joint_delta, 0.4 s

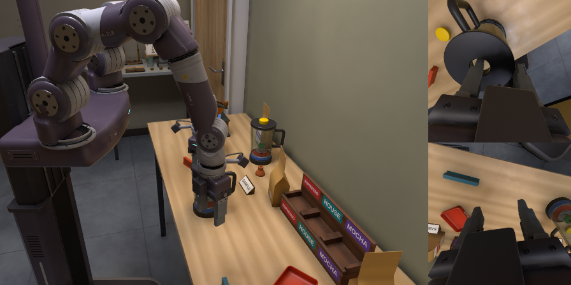R joints 11 29 35 96 0 21 131, 414 -260 200, -1 0 -100, -62 79 1, 60. L joints -33 34 35 88 0 23 3, 390 -22 185, 0 0 -100, -49 -87 0, 51. Torso joints 865. Base. Camera 405 -928 746, 2 89 -46, 100 -2 1

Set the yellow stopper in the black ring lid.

R499500500500500500501500 L536437483536500544473500 B500500500
